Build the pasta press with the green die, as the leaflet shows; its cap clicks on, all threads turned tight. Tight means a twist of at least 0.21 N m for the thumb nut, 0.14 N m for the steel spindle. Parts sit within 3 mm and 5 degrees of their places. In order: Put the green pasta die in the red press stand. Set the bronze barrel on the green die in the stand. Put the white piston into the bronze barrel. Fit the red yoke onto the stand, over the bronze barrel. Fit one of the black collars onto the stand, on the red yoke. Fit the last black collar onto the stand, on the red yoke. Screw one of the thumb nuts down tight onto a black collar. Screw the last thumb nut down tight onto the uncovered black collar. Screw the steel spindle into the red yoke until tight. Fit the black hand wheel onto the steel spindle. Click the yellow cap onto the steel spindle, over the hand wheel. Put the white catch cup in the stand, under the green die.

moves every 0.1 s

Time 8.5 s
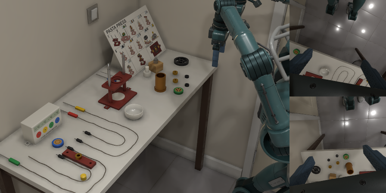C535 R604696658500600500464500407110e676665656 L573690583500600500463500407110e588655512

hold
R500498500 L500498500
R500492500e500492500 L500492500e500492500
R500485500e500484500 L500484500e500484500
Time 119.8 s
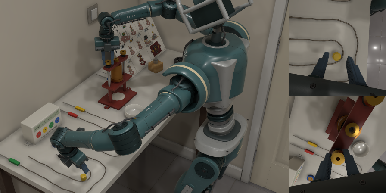C535 R459735651499600499600501505027e531674673 L441780525523594525575500434040e487698476

R501502500500553500500
R501502500500554500500
R501502500500550500500
R500502500500532500500
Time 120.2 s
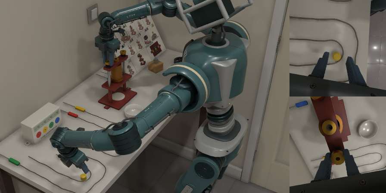C535 R459735651499600499577500436027e531671672 L441780525523594525575500434040e487698476

hold
hold
hold
R500502500500500500511
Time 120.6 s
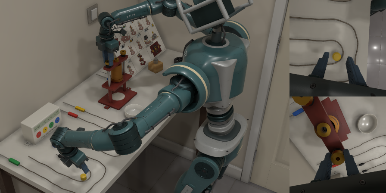C535 R459735651499600499569500428027e531671671 L441780525523594525575500434040e487698476

hold
hold
hold
R500500500500489500500
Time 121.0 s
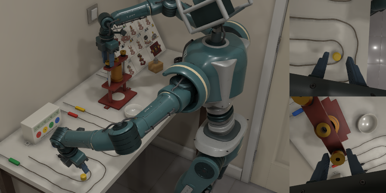C535 R459736651499600499570500429038e531671672 L441780525523594525575500434040e487698476

R500500500500468500500
R500500500500452500500
R500500500500446500500
R500500500500446500500
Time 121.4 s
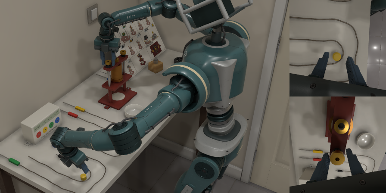C535 R459736651499600499599501489038e531673673 L441780525523594525575500434040e487698476

R500500500500447500500
R500500500500446500500
R500499500500445500500
R499499500500445500500
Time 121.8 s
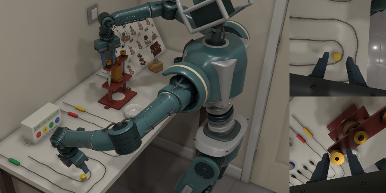C535 R459736651499600498578501562038e531676674 L441780525523594525575500434040e487698476

R499500500500446500500
R500500500501447500500
R500500500500446500500
R500500500500445500500
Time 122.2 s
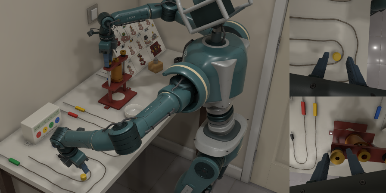C535 R459736651500600498513502599038e531678675 L441780525523594525575500434040e487698476

R500500500500446500500e500502501
R500500500500445500500
R500500500500446500500
R500500500500446500500
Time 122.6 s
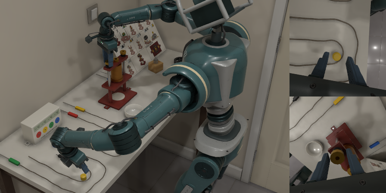C535 R459736651499600499438501579038e531680675 L441780525523594525575500434040e487698476

R500500500500446500500
R500500500500446500500
R500499500500445500500
R500499500500446500500
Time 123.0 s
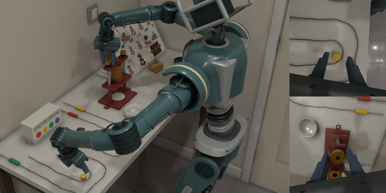C535 R459735651499600499401500512038e530681676 L441780525523594525575500434040e487698476

R499500500500446500500
R499500500500446500500
R500500499500446500500
R500500499500446500500
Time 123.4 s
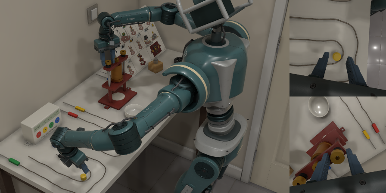C535 R459735651499600498421498439038e530683676 L441780525523594525575500434040e487698476

R500500500500446500500
R500500500501446500500
R500500500501446500500
R500500500500457500500
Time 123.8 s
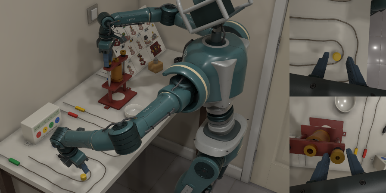C535 R459735651499600499486499401038e530684676 L441780525523594525575500434040e487698476

R500500500500479500500
R500500500500494500500
hold
hold
R500500500500500500479
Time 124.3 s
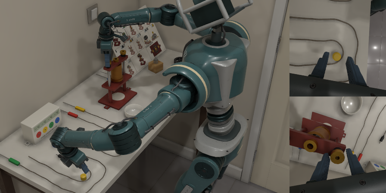C535 R459735651499600498497498400038e530685676 L441780525523594525575500434040e487698476

hold
hold
hold
R500500500500504500500
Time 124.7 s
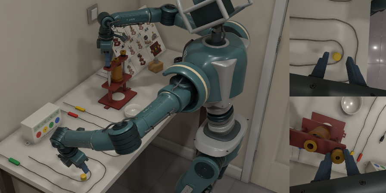C535 R459735651499600498497498400027e530685676 L441780525523594525575500434040e487698476

R500500500500523500500e500495499
R500500500500543500500
R500500500500554500500
R500500500500557500500
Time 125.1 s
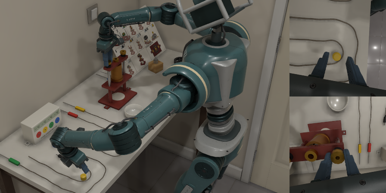C535 R459735651499600499457499410027e530683675 L441780525523594525575500434040e487698476

R500500500500557500500
R500500500500556500500
R500500500500556500500
R500500500500556500500
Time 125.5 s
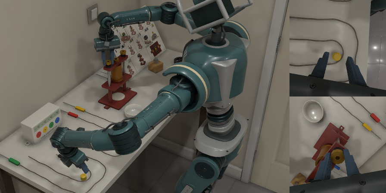C535 R459735651500600499402499479027e530682675 L441780525523594525575500434040e487698476

R500500500500556500500
R499500500500556500500
R499500500500557500500e501493498
R499500500500557501500
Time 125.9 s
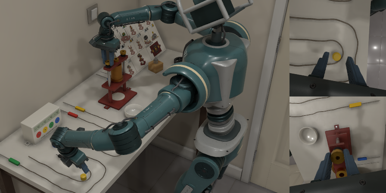C535 R459735651500600499418501557027e530680675 L441779525523594525575500434040e487698476

R499500500500557501500
R499500500500557500500
R499500500500556500500
R499500500500556501500
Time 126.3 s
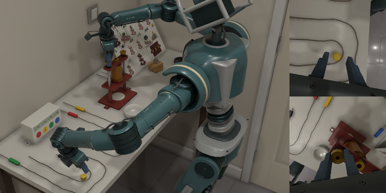C535 R459735651500600498485502599027e530679674 L441780525523594525575500434040e487698476

R499500500500556501500
R499500500500556500500
R499500500500557500500
R499500500500556500500
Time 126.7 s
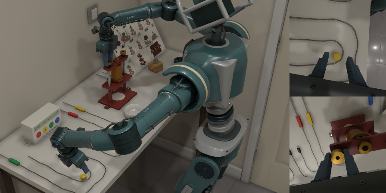C535 R459735651500600498562502578027e531677674 L441780525523594525575500434040e487698476

R499500501500556500500
R499500501500556500500e501490496
R499500501501556500500
R499500501501557500500
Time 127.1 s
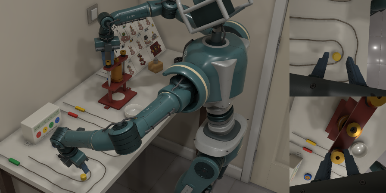C535 R459735651500600498598501520027e531674672 L441780525523594525575500434040e487698476

R500500501500557500500
R500500501500553500500
R500500501500533500500
R500500501500513500500
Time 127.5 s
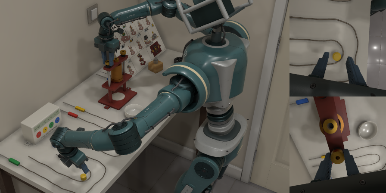C535 R459735651500600498584499446027e531672672 L441780525523594525575500434040e487698476

hold
hold
R500500501500500500511
hold
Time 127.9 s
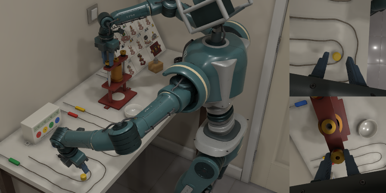C535 R459735651499600498581499442031e531672672 L441780525523594525575500434040e487698476

hold
hold
R500500499500496500500
R500500499500478500500
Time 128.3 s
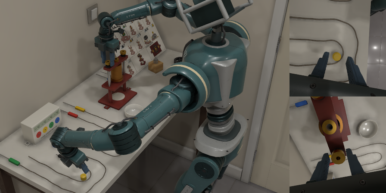C535 R459735651499600498582500443038e531672672 L441780525523594525575500434040e487698476

R500501500500458500500
R500500500500448500500
R500500500500446500500
R500500500500446500500
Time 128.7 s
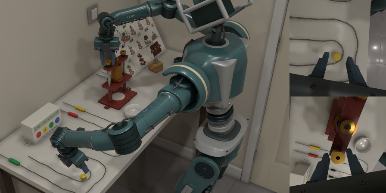C535 R459735651500600498600501507038e531674673 L441780525523594525575500434040e487698476

R500500500500445500500
R500500500500446500500
R500500500500445500500
R500500500500445500500
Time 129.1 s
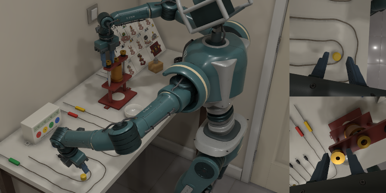C535 R459735651500600498565501576038e530677674 L441780525523594525575500434040e487698476

R500500500500446500500
R500500500500446501500
R500500500500446501500
R500500500500445500500
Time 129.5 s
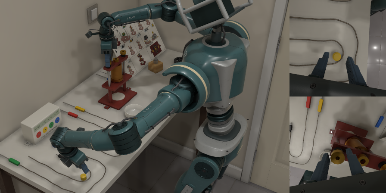C535 R459735651499600498492502600038e531679675 L441780525523594525575500434040e487698476

R500500500500446500500
R500500500500446500500
R500500500500446500500
R500500500500446500500
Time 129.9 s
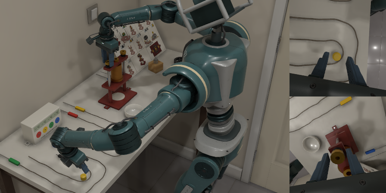C535 R459735651499600498424501565038e530681675 L441780525523594525575500434040e487698476

R500500500500446500500
R500500500500445500500
R500500500500446500500
R500500500501446500500e499500499
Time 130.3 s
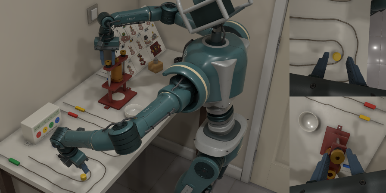C535 R459735651499600498400499502038e530683676 L441780525523594525575500434040e487698476

R500500500501446500500
R500500500500445500500
R500500500500446500500
R500500500500446500500
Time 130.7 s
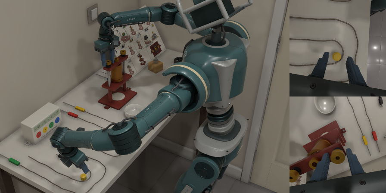C535 R459735651499600499435498424038e530683676 L441780525523594525575500434040e487698476

R500500500500446500500
R500501500500446500500
R500500500500449500500
R500500500500467500500
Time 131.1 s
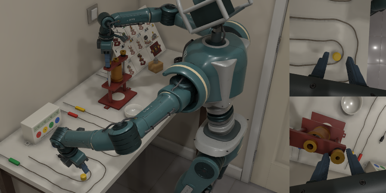C535 R459736651499600498497498400038e530685676 L441780525523594525575500434040e487698476

hold
hold
R500500500500500500500
R500500500500500500479
hold
